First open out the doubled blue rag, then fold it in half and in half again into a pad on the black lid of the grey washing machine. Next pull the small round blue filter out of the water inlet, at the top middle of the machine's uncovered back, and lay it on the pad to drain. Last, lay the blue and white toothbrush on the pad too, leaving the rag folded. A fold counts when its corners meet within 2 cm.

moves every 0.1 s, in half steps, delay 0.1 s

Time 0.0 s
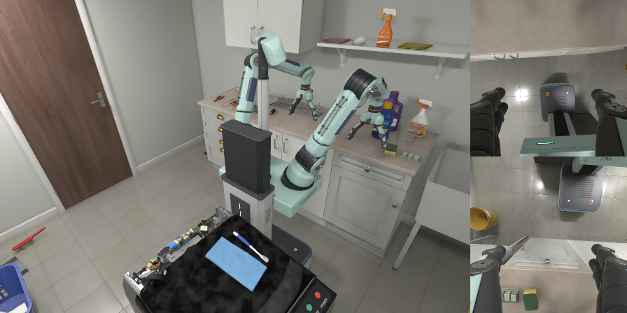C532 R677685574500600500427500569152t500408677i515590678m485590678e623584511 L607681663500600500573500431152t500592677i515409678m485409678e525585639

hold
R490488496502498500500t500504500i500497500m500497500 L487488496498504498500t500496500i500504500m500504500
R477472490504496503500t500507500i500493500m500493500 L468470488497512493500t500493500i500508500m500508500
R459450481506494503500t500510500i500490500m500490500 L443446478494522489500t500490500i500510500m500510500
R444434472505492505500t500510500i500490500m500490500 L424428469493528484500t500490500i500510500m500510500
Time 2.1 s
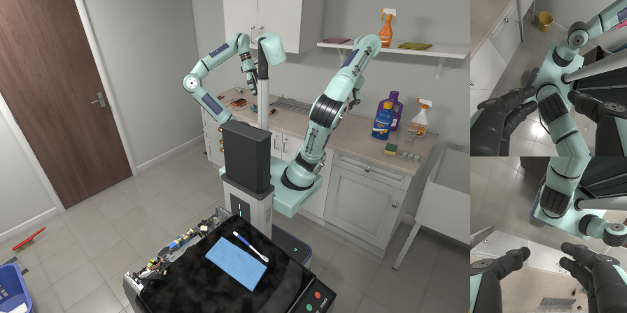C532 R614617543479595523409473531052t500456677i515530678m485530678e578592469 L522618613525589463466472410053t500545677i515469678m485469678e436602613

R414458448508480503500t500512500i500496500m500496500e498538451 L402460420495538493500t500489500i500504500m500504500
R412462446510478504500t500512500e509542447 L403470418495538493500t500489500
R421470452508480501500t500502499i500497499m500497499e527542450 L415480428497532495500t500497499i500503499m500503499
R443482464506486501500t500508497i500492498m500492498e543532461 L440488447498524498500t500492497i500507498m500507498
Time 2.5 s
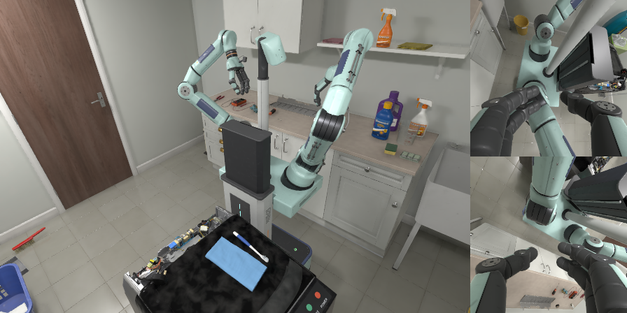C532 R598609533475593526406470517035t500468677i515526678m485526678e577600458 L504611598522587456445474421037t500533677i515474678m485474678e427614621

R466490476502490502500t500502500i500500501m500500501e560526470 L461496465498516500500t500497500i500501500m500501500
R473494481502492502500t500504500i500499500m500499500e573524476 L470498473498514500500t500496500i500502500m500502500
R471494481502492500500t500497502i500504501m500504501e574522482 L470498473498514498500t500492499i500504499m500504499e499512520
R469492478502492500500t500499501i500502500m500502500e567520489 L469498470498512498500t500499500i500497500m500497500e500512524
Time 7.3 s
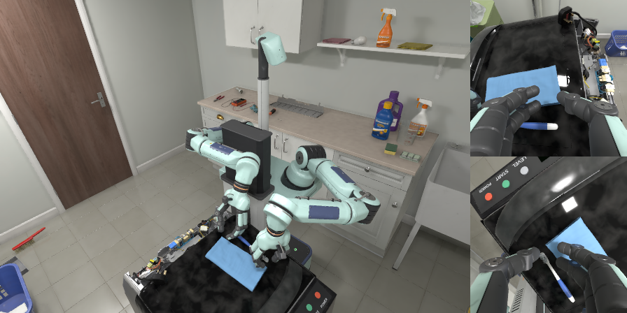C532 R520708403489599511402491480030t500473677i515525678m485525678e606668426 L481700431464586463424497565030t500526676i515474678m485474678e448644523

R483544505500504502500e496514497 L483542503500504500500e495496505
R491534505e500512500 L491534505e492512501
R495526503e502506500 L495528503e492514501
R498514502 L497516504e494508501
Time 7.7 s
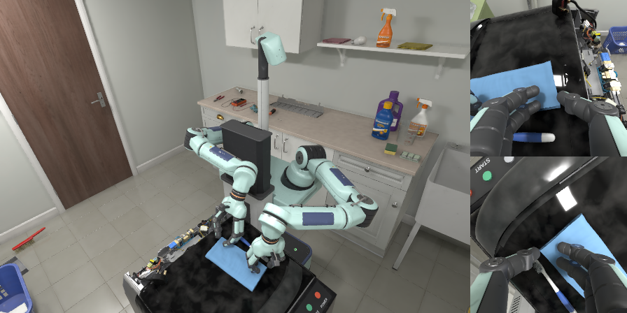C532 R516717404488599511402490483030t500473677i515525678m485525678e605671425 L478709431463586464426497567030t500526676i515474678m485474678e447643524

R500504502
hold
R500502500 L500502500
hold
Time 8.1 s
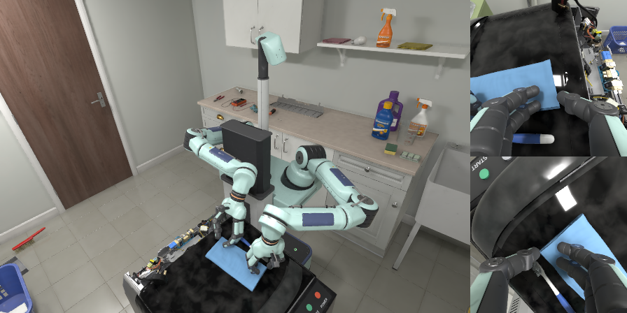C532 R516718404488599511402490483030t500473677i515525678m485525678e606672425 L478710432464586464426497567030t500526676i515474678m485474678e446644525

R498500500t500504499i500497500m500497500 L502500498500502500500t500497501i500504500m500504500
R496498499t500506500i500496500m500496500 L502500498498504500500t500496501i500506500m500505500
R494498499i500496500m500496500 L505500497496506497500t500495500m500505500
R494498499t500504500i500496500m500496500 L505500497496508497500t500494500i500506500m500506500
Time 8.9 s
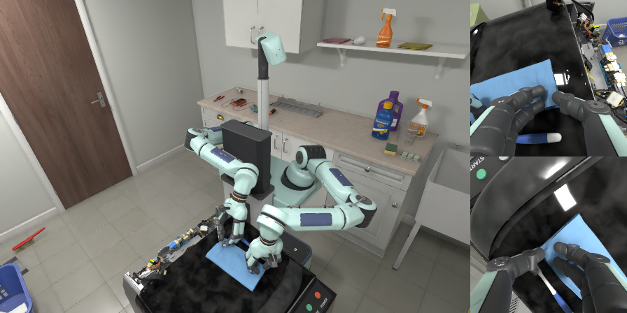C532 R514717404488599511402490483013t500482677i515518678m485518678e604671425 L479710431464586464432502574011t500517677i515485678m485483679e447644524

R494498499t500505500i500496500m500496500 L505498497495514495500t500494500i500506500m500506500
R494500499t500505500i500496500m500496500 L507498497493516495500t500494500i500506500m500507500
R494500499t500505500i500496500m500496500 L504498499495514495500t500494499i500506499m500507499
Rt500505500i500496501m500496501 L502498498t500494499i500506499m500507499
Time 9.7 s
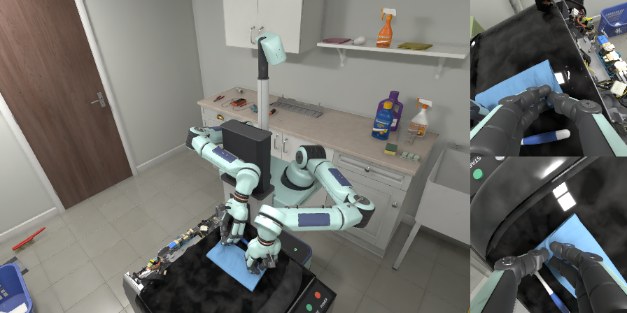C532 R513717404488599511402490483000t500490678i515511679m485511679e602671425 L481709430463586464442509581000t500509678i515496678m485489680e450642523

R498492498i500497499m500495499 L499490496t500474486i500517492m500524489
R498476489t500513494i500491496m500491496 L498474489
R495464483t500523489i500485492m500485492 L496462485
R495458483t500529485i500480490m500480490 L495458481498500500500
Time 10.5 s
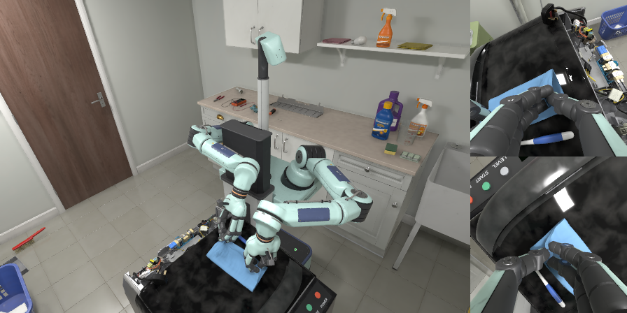C532 R511709400488599511402490483000t500491678i515509679m485508679e599664425 L480700426463586464442509581000t500507677i515499676m485489680e452639523

hold
hold
hold
hold
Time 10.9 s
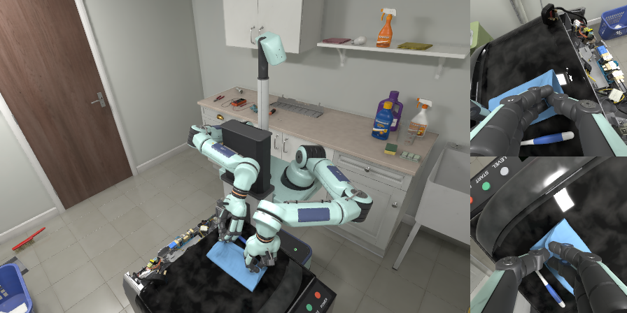C532 R511709400488599511402490483000t500491678i515509679m485508679e599664425 L480700426463586464442510581000t500507677i515499676m485489680e452639523

R495496491 L493498493498498500500
R489492480 L485494483496498497500
R479488468 L474494473494496497500
R475488459 L469494466492494497500
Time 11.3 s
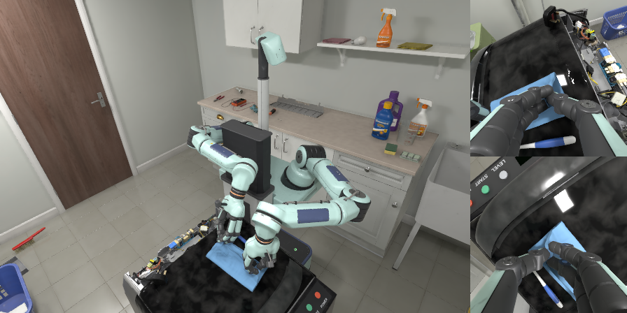C532 R510708397488599511402490483000t500491678i515509679m485508679e597664425 L478700424465585462441511580000t500507677i515499676m485489680e451640523

R471494454 L466500464491494494500
R469500454 L466502462489494494500e481518507
R469504454 L464506463489494496500e484508507
R469508454 L463508465490494496500e484512507
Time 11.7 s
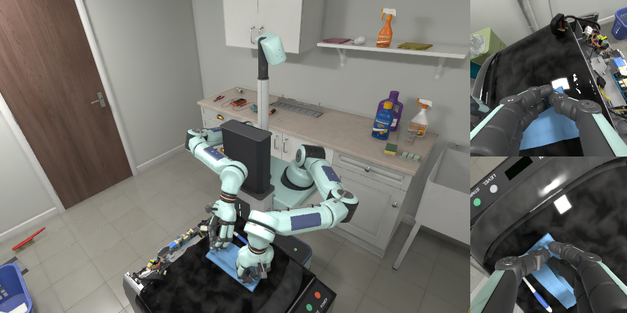C532 R504707387488599512402490483000t500491678i515509679m485508679e586663424 L471700415469584455438519577000t500507677i515499676m485489680e448645523

R471514456 L463512465490494496500e484512507
R471520458498500498500 L465518466492494497500e489510506
R471524458e440502508 L467520468492496497500e492514501
R472526461e439502510 L466522472494496497500
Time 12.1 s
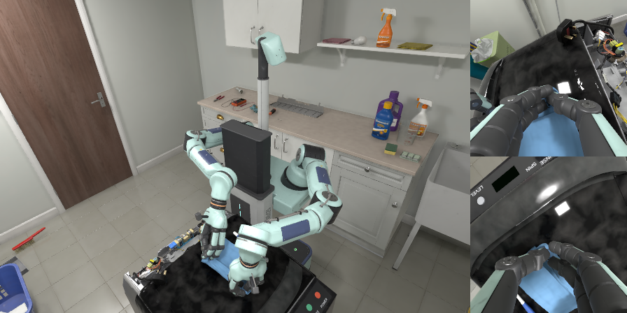C532 R497710378489599512402491483000t500491678i515509679m485508679e573665425 L464703408474582449436525573000t500507677i515499676m485489680e445647524

R477522468 L472520477
R484516477 L478514484496498499500
L489506492
R499502496 L494502499
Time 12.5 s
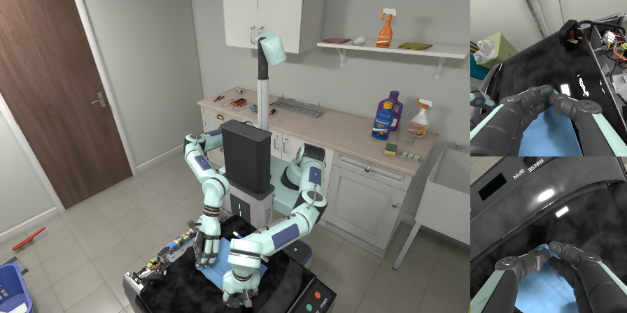C532 R493714372489599512402491483000t500491678i515509679m485508679e561665427 L459706403476581447435528571000t500507677i515499676m485489680e444652523

hold
hold
R504498499
Rt500522488i500484492m500484492 Lt500480488i500511494m500521490
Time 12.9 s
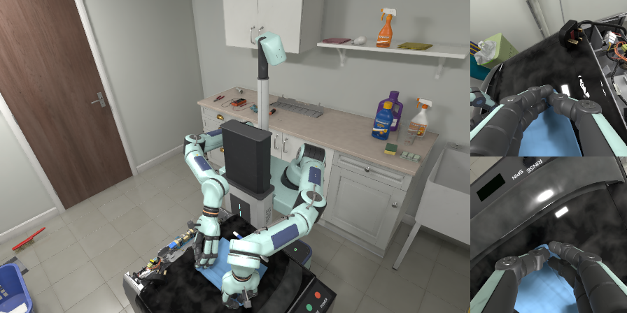C532 R492715372489599511402491483000t500491678i515509679m485508679e560665427 L458707403476581446435528571000t500507677i515499676m485489680e444652523

Rt500507494i500497496m500497496 Lt500495495i500497499m500507495
Rt500488498i500512499m500512499 Lt500513499i500483501m500491498
Rt500482500i500516500m500516500 Lt500514500i500477502m500485499
Rt500480501i500517501m500517500 Lt500520501m500485499
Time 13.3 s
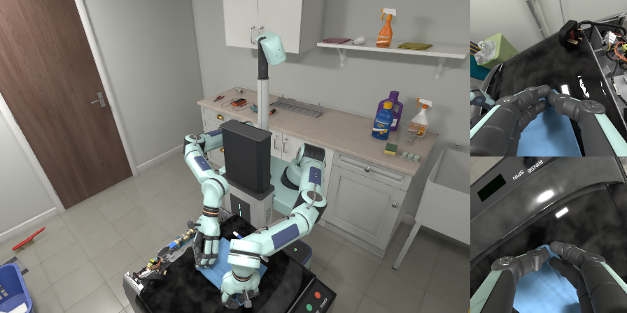C532 R493714372489599511402491483005t500487675i515514677m485514678e560665427 L458707403476581446435528571001t500512675i515491676m485486678e444652523

Rt500489500i500510500m500510500 Lt500512501i500488501m500491500
Rt500497500i500503500m500503500 Lm500497500
Lt500501500
hold
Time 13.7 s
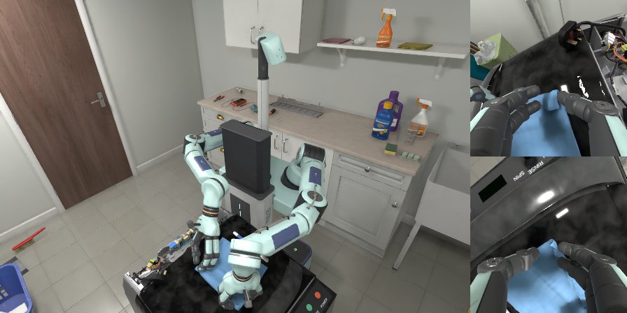C532 R493714372489599511402491483032t500472676i515526678m485526678e561665427 L458707403476581446435528571030t500527677i515475678m485474678e444652523

hold
hold
hold
R502494502 L502494502
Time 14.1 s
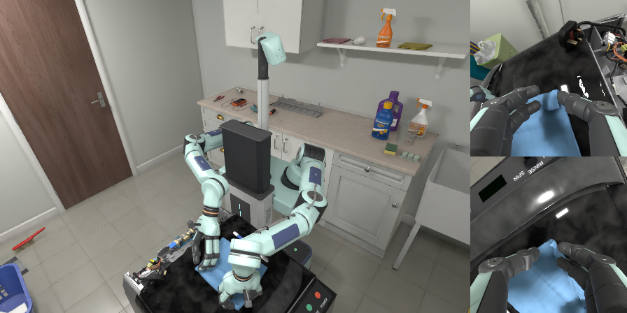C532 R493714372489599511402491483031t500473677i515526678m485526678e561665427 L458707403476581446435528571030t500527676i515475678m485474678e444652523

R504486503 L506486503
R509476506 L510476504
R516468511 L515470507
R523466518 L520468516504498503500
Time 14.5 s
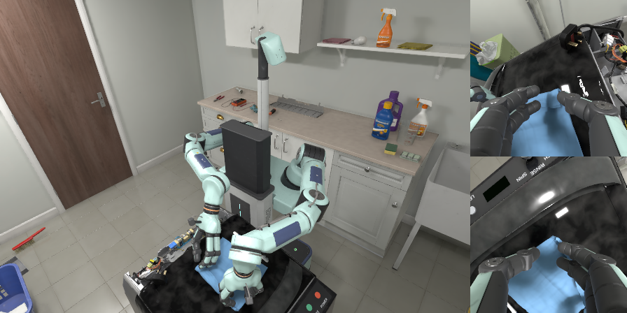C532 R494711373489599511402491483031t500473677i515526678m485526678e562664427 L460703403476581446435528571030t500527676i515475678m485474678e444650524

R529470529500500502500 L524470524505498505500
R535478543 L531476534509496506500
R541486554502500502500 L538484541513494508500
R544492560502500502500 L542488548514494511500
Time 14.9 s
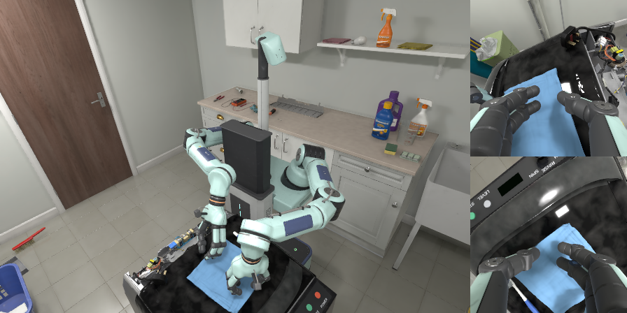C532 R501705380488599510402490483031t500473677i515526678m485526678e575661425 L465698409474582449432522570030t500527676i515475678m485474678e446645525

R548494565502500502500 L543492554516494513500
R548494565502500502500 L545492557518494513500
R548492565 L545492555518494513500
R543494558504500503500 L540492548516494511500
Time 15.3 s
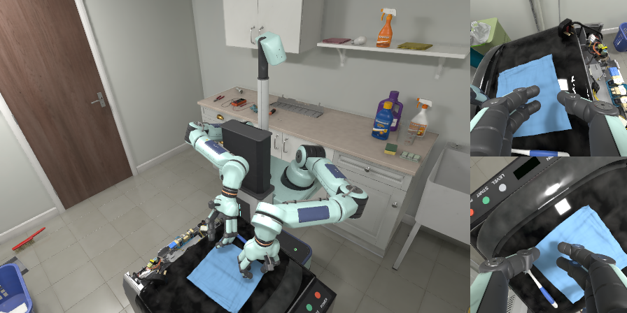C532 R510704393486599509402488483031t500473677i515526678m485526678e594660425 L475696421469585457428508569030t500527676i515475678m485474678e449637526

R533496546 L532494538513496508500
R520498528 L518498525509498506500
R506498511
hold
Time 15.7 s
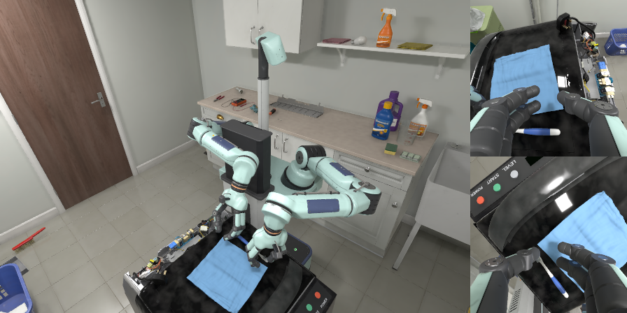C532 R516703401485598510402487483031t500473677i515526678m485526678e606658427 L480695428465586463426498567030t500527676i515475678m485474678e453632526

hold
hold
R501528508500498500500e509530497 L499528508
R500558514 L496556513
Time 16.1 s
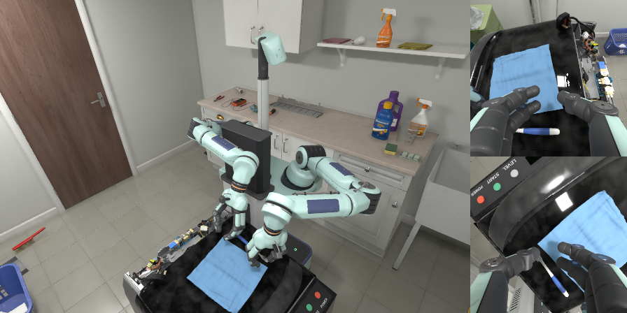C532 R516703402485598510402487483031t500473677i515526678m485526678e606658427 L480695428465586463426498567030t500527676i515475678m485474678e453632526

R498564514 L494564513
R496552511 L494552509
R496540510 L494540509
R497532506 L497530506
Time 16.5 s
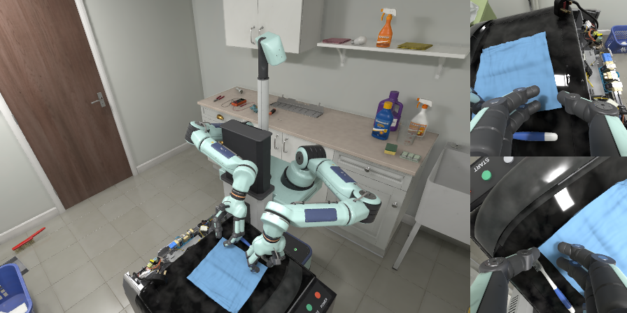C532 R516716404485598510402487482031t500473677i515526678m485526678e608667426 L479707431465586463426498567030t500527676i515475678m485474678e450636526

R498518502 L500518502
hold
hold
hold
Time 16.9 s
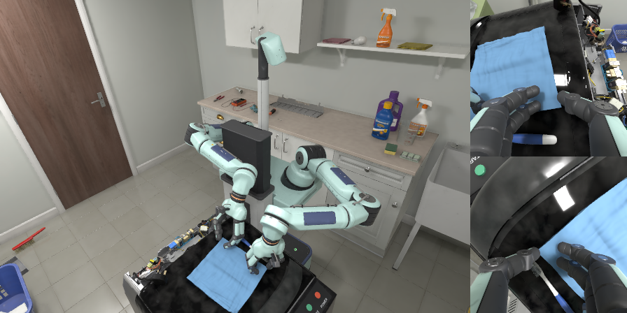C532 R516719405485598510403487482030t500473677i515526678m485526678e608670426 L479710431465586463426498567030t500527676i515475678m485474678e448638526

R498500500t500502500i500499500m500498500 L500500500498502498500t500499500i500502500m500501500
R496500499t500505500i500496500m500495500 L502500498496506497500t500495500i500505500m500505500
R494500499t500505500 L505500497496508497500
R492500499t500505500i500496500m500495500 L507502497496508497500t500496500i500505500m500505500
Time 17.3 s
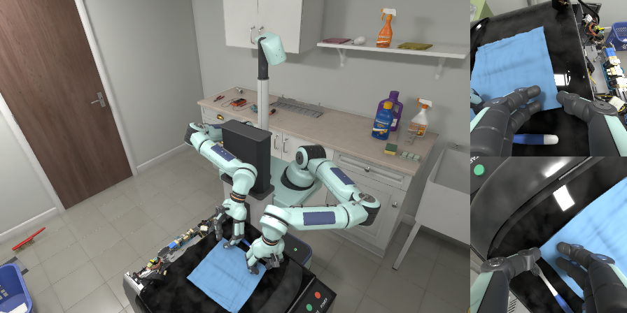C532 R515719405485598510403487482025t500476677i515523678m485523678e607670426 L479710431465586463428500569025t500524676i515477678m485477678e448638526

R494500499t500505500i500496500m500495500 L507502497497508495500t500496500i500505500m500505500
R494500501t500505500i500496500m500495500 L504500499497510495500t500496500i500505500m500504500
R492500499t500505500i500496501m500495500 L504500499495512495500t500496500i500505500m500504500
R492500499t500505500i500496501m500495500 L505500497493514495500t500496500i500505500m500505500
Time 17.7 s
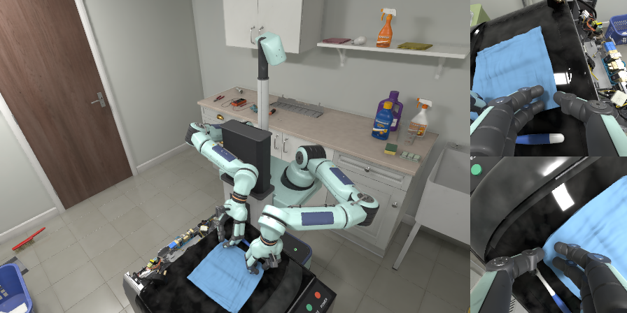C532 R514719404485598510403487482015t500481677i515519677m485518678e606670425 L480711430465586463432504573016t500520676i515482678m485482678e450638525

R494498501t500505500i500496500m500496500 L505502497493516493500t500496500i500505500
R494500501t500505500i500495500m500496500 L504502499495516493500t500496500i500505500m500504500
R496500499t500505500i500495500m500496500 L504500499497510495500t500496500i500505500m500505500
R496500499t500505500m500496500 L502500500t500496500i500505500
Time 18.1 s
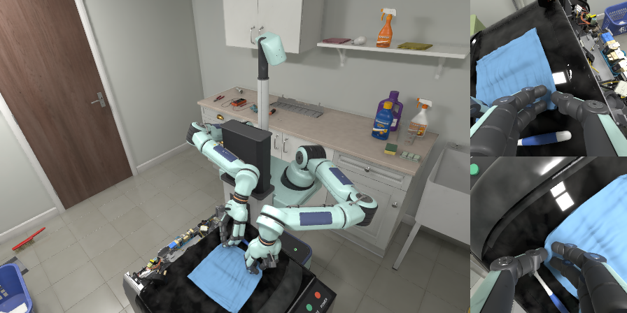C532 R512718404485598510403487482003t500487677i515513678m485512678e605670425 L481711430465586463441511580004t500515676i515489678m485487678e451637524

Rt500506499i500495500m500495500 Lt500496500i500506500m500505500
Rt500507499i500495500m500495500 Lt500496500i500506500m500505500
Rt500502499i500494500m500494500 Lt500496500i500505500m500505500
R500500500i500498499m500493499 L500498500t500495500m500506499
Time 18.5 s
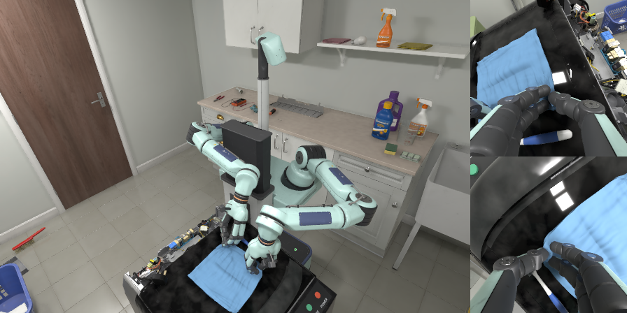C532 R512718404485598510403487482000t500489678i515511679m485510679e604669425 L481711430465586463442511581000t500510677i515495679m485491679e451637524

R502488498t500512494i500492496m500492496 L500488498t500495500m500506499
R505474497t500522490i500486493m500486493 L503474496t500499499i500503499m500503499
R505464497t500528486i500480491m500481490 L505464497t500490495i500509495m500508496
R505466497i500481491 L505466497t500482490i500516492m500514493
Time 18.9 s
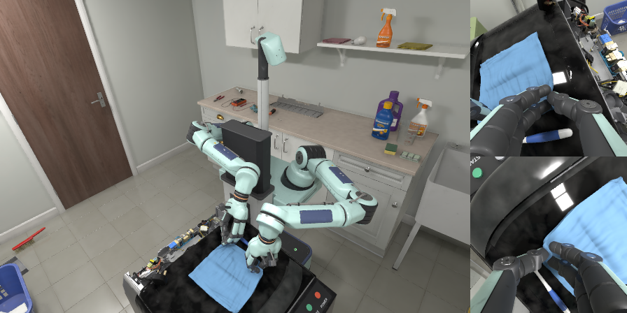C532 R512716404485598510403487482000t500489677i515509678m485509679e604667425 L482708429465586463442511581000t500508677i515495679m485494678e452636525

R502480498 L502478498t500477487i500519490m500517491
Lt500478488m500516492
hold
hold
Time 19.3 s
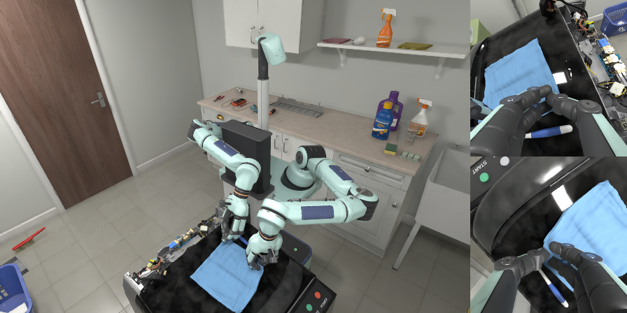C532 R513711403485598510403487482000t500490677i515509678m485509679e604664426 L482704429465586463442511581000t500505675i515497678m485497677e453634525

Lt500503501i500496500m500496501
hold
Lt500501501i500498500m500498501
L500500500t500490495i500507496m500507497
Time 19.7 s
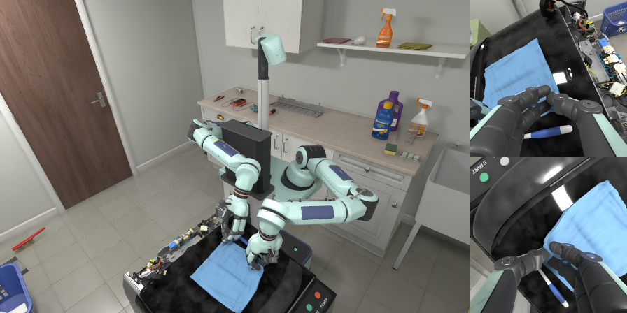C532 R513711403485598510403487482000t500490677i515509678m485509679e604664426 L482704429465586463442511581000t500507676i515494678m485494677e453634525

Lt500493497i500506498m500506498
Lt500499499i500501499m500501499
Lt500501500i500499500m500499500
Lt500501500
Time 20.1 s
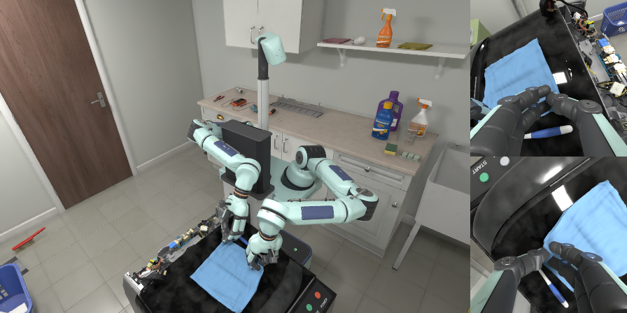C532 R513711403485598510403487482000t500490677i515509678m485509679e604664426 L482704429465586463442511581000t500506676i515495678m485495677e453634525

Lt500499500i500501500m500501500
hold
hold
Lt500499500i500501500
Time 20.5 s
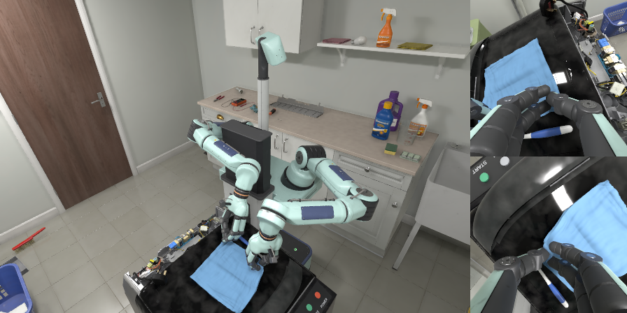C532 R513711403485598510403487482000t500490677i515509678m485509679e604664426 L482704429465586463442511581000t500507676i515494678m485494678e453634525

Lt500500501m500501500
Lt500501500m500500501
Li500500499m500499500
Lt500501500i500499500
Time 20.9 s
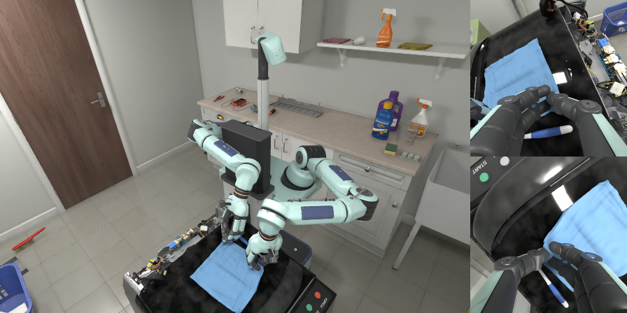C532 R513711403485598510403487482000t500490677i515509678m485509679e604664426 L482704429465586463442511581000t500507676i515494678m485494678e453634525

Lt500499500i500500499m500500499
Li500501500m500501500
Lm500501500
hold
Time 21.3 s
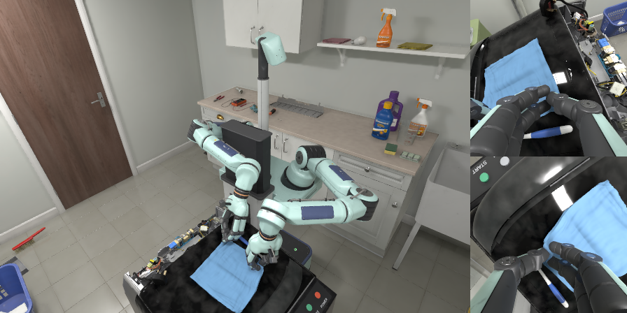C532 R513711403485598510403487482000t500490677i515509678m485509679e604664426 L482704429465586463442511581000t500507676i515494678m485494678e453634525

Lt500501500i500501500
Lm500500499
Lm500500499
Lt500499500m500501500
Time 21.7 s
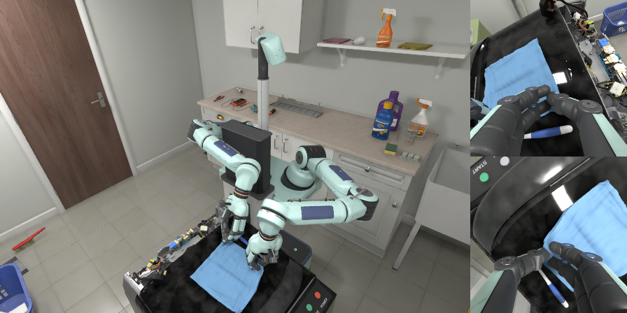C532 R513711403485598510403487482000t500490677i515509678m485509679e604664426 L482704429465586463442511581000t500507676i515494678m485494677e453634525

hold
Lm500501500
Lt500501500m500499500
Li500500499
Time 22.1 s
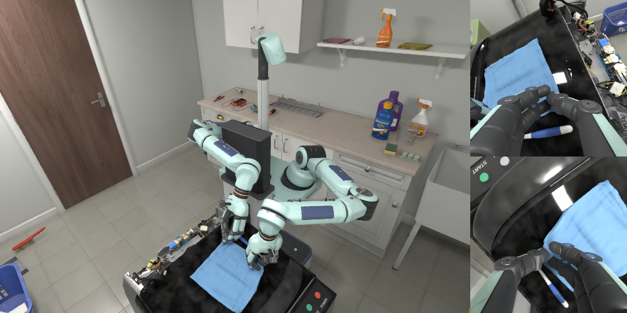C532 R513711403485598510403487482000t500490677i515509678m485509679e604664426 L482704429465586463442511581000t500507676i515494678m485494678e453634525

Lt500500499m500499500
Lt500499500m500501500
Lt500498500i500501500
Lt500502500i500498500m500499500
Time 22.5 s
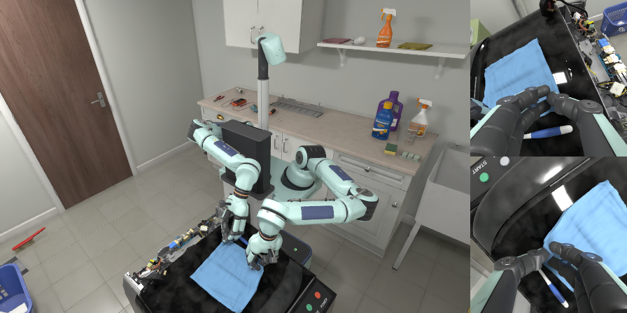C532 R513711403485598510403487482000t500490677i515509678m485509679e604664426 L482704429465586463442511581000t500507676i515494678m485494678e453634525

Lt500513501i500488501m500488501
Lt500518500i500478500m500478500
Lt500522500i500480500
Lt500516500i500484500m500484500
